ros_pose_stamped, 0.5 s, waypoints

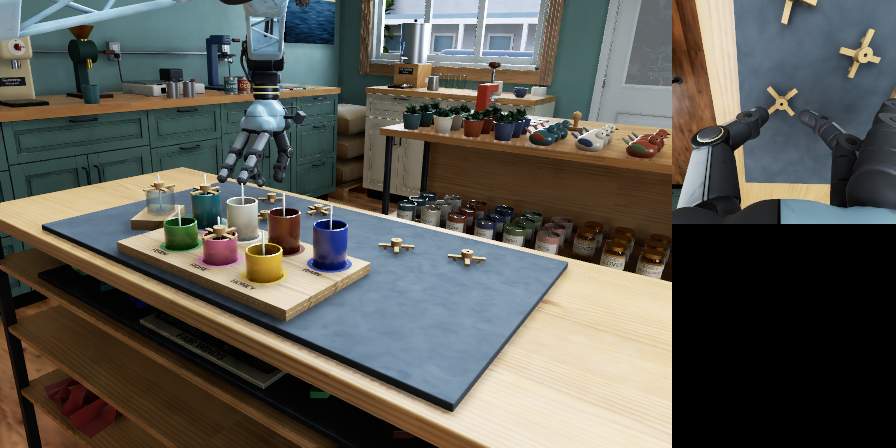R 872 173 77, -4 -6 -100, -100 -4 4, 40, tips 0 -33 176, 30 123 158, 0 31 178, -30 122 159. Camera -6 -642 365, 77 54 -32, 58 -81 3
pose: {position: {x: 0.8722, y: 0.1725, z: 0.0773}, orientation: {x: 0.721, y: -0.692, z: 0.008, w: 0.035}}
gripper: {position: 0.0405}
thumb: {thumb_x: 0.0000, thumb_y: -0.0330, thumb_z: 0.1759}
index: {index_x: 0.0303, index_y: 0.1234, index_z: 0.1582}
middle: {middle_x: 0.0000, middle_y: 0.0308, middle_z: 0.1783}
ring: {ring_x: -0.0303, ring_y: 0.1225, ring_z: 0.1590}

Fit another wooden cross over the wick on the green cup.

pose: {position: {x: 0.8734, y: 0.1699, z: 0.0659}, orientation: {x: 0.707, y: -0.707, z: -0.010, w: 0.013}}
gripper: {position: 0.0404}
thumb: {thumb_x: 0.0000, thumb_y: -0.0329, thumb_z: 0.1757}
index: {index_x: 0.0303, index_y: 0.1245, index_z: 0.1578}
middle: {middle_x: 0.0000, middle_y: 0.0306, middle_z: 0.1782}
ring: {ring_x: -0.0303, ring_y: 0.1251, ring_z: 0.1565}
